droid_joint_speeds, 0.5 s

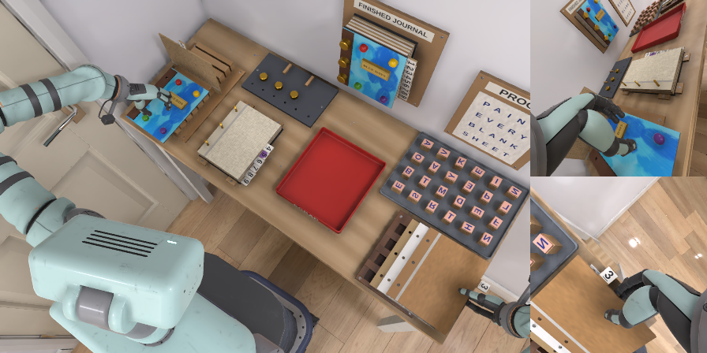R joints 14 84 -17 87 -100 93 -115, 410 -447 45, 6 87 -50, -5 -49 -87, 18, tips 12 24 104, 19 55 105, 5 55 105. L joints 33 114 -47 113 139 -35 -29, 414 421 119, 0 0 -100, -83 55 0, 38, tips 12 -14 104, 20 -65 106, 5 -65 105. Torso joints 243. Base. Camera 163 -223 1029, 24 29 -92, 54 -83 -12

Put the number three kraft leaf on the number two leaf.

[0.08, 0.10, -0.15, 0.22, -0.36, -0.09, 0.31, 0.75, 0.000, 0.000, 0.000, 0.000, -0.004, 0.000, 0.002, 0.001, 0.000, 0.00, 0.00, 0.00, 0.00, 0.00, 0.00, 0.00, 0.53, 0.000, 0.000, 0.000, 0.000, 0.000, 0.000, 0.000, 0.000, 0.000, 0.000, 0.000, 0.000, 0.000]
